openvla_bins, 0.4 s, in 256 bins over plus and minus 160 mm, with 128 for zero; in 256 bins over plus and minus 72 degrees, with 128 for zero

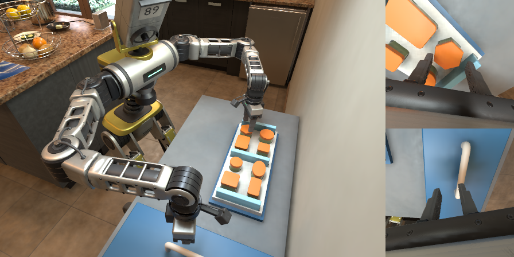R -15 263 597, 0 73 68, -7 68 -73, 32. L 240 -20 1009, 0 74 68, -15 -67 73, 60. Base. Camera 767, 0 -74 -68

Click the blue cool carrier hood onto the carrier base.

129 146 117 128 149 147 74 152 72 125 128 128 128 139 128 128 128
